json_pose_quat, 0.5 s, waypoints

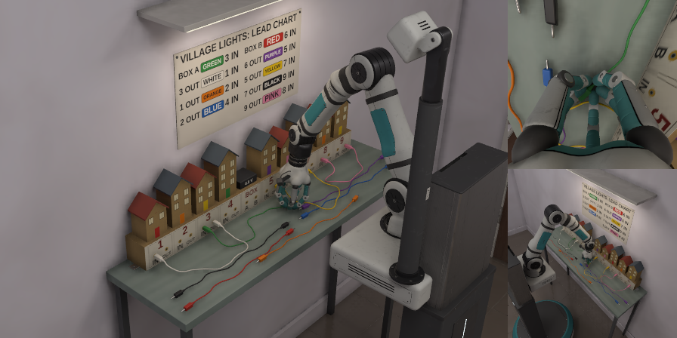R 517 -45 878, 7 12 -99, 71 -70 -4, 15, tips 0 -15 146, 14 -5 146, 8 12 145, -8 16 147, -16 -8 147. Base. Camera -800 1597 2229, 58 -64 -50, -74 -67 1
{"arm": {"position": [0.517, -0.045, 0.878], "rotation": [0.044, -0.921, -0.384, -0.054], "gripper": 0.015, "thumb": [0.000, -0.015, 0.146], "index": [0.014, -0.005, 0.146], "middle": [0.008, 0.012, 0.145], "ring": [-0.008, 0.016, 0.147], "little": [-0.016, -0.008, 0.147]}, "base": [0.000, 0.000, 0.000]}

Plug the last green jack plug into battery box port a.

{"arm": {"position": [0.525, -0.034, 0.885], "gripper": 0.016, "thumb": [0.000, -0.016, 0.146], "index": [0.016, -0.005, 0.147], "middle": [0.010, 0.013, 0.147], "ring": [-0.012, 0.011, 0.146], "little": [-0.016, -0.002, 0.147]}}
